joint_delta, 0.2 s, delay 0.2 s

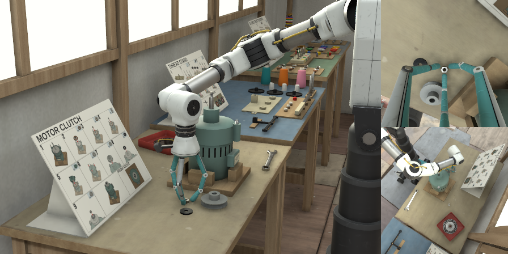R joints 66 21 -94 76 -110 73 -30, 503 -2 12, -1 0 -100, -1 -100 0, 26, tips 0 -20 199, 16 10 199, -17 10 199. Torso joints 405. Base. Camera 59 1417 696, 28 -91 -29, -96 -29 1

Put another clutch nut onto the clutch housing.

R499500499499499498499490t500505500i496497500m504498500 B500500500
